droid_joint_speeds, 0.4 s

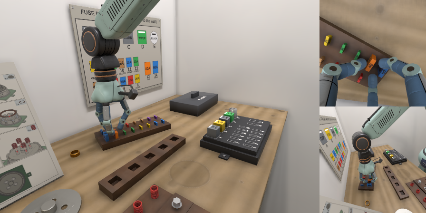R joints 6 45 70 1 57 -66, 603 -63 54, 0 0 -100, 51 86 0, 27, tips 0 -21 146, 19 10 146, -19 11 147. Torso joints 273. Base. Camera 241 308 282, 44 -84 -31, -89 -45 -4

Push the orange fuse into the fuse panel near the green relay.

[0.00, 0.04, 0.01, 0.00, -0.04, 0.00, 0.81, 0.000, 0.000, 0.000, 0.000, 0.000, 0.000, 0.000, 0.000, 0.000, 0.000, 0.000, 0.000, 0.000]
